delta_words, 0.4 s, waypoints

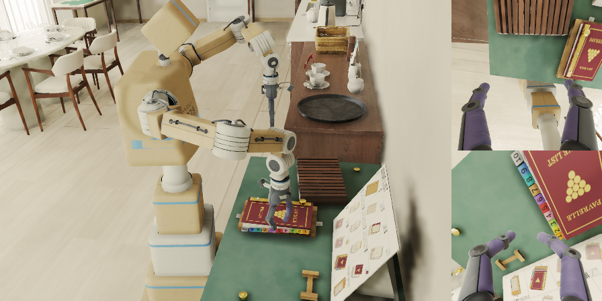R 128 884 1093, 0 100 0, 73 0 68, 38, tips 0 -28 146, 0 26 146. L 141 703 1531, 0 100 0, -4 0 -100, 126, tips 0 75 146, 0 -74 147. Base. Camera 1007, -3 48 88, 100 6 0

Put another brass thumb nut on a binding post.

R left 46 down 19 near 76 ccw 37 open 1t500500500i500500500 L right 0 B500500500
